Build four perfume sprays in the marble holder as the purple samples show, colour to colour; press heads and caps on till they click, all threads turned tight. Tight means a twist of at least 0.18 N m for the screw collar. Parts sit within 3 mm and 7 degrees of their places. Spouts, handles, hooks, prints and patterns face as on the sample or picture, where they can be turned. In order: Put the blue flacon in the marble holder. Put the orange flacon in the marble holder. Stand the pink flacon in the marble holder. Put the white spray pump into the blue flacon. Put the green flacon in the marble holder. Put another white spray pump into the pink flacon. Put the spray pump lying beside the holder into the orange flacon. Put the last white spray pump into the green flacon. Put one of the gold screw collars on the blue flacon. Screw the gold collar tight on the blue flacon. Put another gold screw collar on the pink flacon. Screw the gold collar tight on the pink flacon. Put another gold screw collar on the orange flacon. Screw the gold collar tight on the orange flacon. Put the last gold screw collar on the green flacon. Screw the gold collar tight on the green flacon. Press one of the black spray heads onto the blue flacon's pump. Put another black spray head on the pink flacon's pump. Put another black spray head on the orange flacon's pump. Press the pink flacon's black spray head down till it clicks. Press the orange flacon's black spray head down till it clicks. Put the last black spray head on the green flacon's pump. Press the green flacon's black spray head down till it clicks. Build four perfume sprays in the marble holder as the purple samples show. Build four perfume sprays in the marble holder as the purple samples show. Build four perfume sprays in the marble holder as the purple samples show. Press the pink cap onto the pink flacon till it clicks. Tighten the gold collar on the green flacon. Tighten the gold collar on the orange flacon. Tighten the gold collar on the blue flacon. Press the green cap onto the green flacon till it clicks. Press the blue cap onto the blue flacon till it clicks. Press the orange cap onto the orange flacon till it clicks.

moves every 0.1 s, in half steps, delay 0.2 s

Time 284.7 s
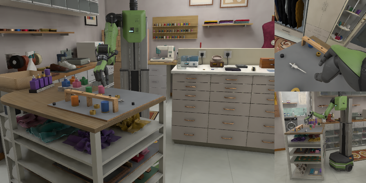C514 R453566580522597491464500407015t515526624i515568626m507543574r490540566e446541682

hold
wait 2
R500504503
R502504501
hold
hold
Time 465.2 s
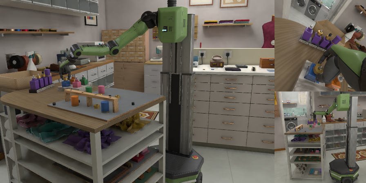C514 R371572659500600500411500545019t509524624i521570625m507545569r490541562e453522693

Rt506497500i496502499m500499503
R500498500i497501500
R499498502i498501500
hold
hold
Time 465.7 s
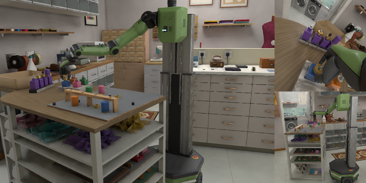C514 R371572659500600500411500545021t515522624i516572625m507543574r490540566e453522693

hold
Rt500505500i500495500
hold
Ri500495500
Rt500498500i500495500
Ri500495500
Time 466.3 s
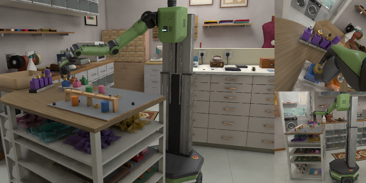C514 R371571659500600500411500545016t515525624i515568625m507543574r490540566e453522693

Ri500495500
Rt500504500i500497499
Rt501509499i501493498m500500498r500500498
Rt501514497i502489496m500500497r500500497
Ri502488496m500500497r500500497
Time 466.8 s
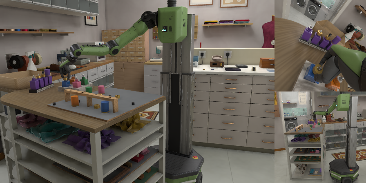C514 R371571659500600500411500545016t515523624i515565625m507543574r490540566e453522693

Rt501513497i502487496m500500497r500500497
Rm500500497r500500497
Rm500500497r500500497
Rm500500497r500501497
hold
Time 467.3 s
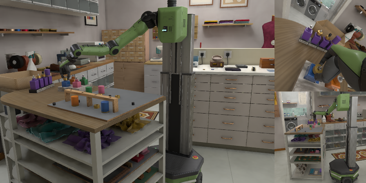C514 R371571659500600500411500545014t515525624i515564625m507544569r490540561e453522693

Rm500500497r500501497
hold
hold
Rt501513497m500501498r500501499
hold
hold
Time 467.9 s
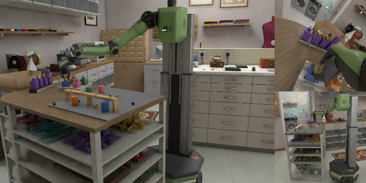C514 R371571659500600500411500545014t515525624i515564625m507544564r490542556e453522693

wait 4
R501498498
hold
hold
Rt501515497i502486496
Rt501505499i501495499m500500501r500500501
Rt500495500i500504500m500500502r500499502
Rt498495500i503504500m500500503r500499503
Rt492498500i508502500m500500503
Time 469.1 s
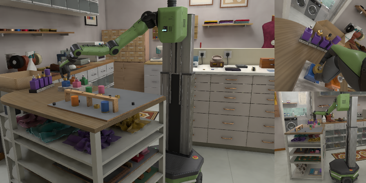C514 R371571659500600500411500545015t515525624i515565625m507545563r490543556e453522693

Rt486503500i513497500r500500502
Rt485507500i514493500m500500502
Rt490509500i508492500r500500501
Rt500510500i500491499r500500501
Rt508513499i493487497m500500501
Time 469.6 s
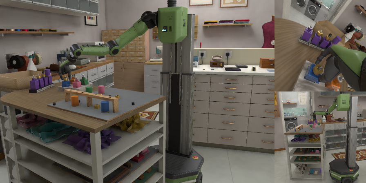C514 R371571659500600500411500545013t499526625i531563625m507544567r490542560e453522693

Rt511513498i492486495r500500501
Rt512507499i494489496m500500501
Ri493489496
Rt512507499
Rt512508498i492490495m500500501
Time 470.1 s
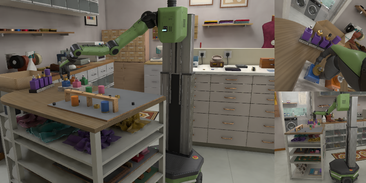C514 R371571659500600500411500545005t502532624i530558625m507544569r490542561e453522693

Rt513509498i492490495r500500501
Rt514509497i493490495
Rt514510497i494489495
Rt510509497i496490496
Rt509509497
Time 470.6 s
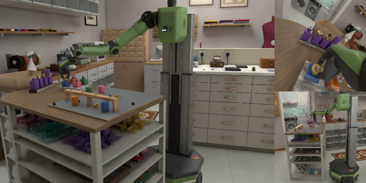C514 R371571659500600500411500545006t509531624i520559624m507544570r490542562e453522693

Rt504492501i498508502
Rt504489501i499511502
Rt503490501i500511501
Rt496495500i505505500
Rt488501500i511499500
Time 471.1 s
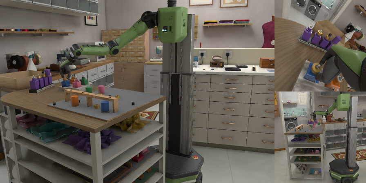C514 R371571659500600500410500545017t514524624i516566625m507545570r490542562e453522693

Rt485506500i515494500
Rt487508500i511492500
Rt496509500i504491499
Rt506512500i496489498
Rt511514499i492486496
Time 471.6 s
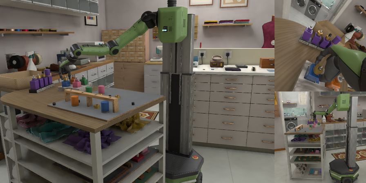C514 R371571659500600500411500545011t497527624i532562625m507545570r490542562e453522693

Rt512508500i493489497
hold
Rt512507499i493489496
Rt512508498i492489495
Rt513509498i491490495
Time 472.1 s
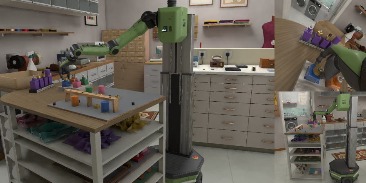C514 R371571659500600500410500545005t502532625i530558625m507545570r490542562e453522693

Rt514510497i492490495
Rt514511497i493489495
Rt515511497i495488496
Rt510509497i497490496
Rt504493501i497506501
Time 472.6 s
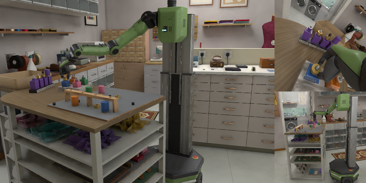C514 R371571659500600500411500545005t510532623i519559624m507545570r490542562e453522693

Rt503490501i498510501
Rt503490501i499511502
Rt499494500i503506500
Rt491499500i509500500
Rt486505500i514495500
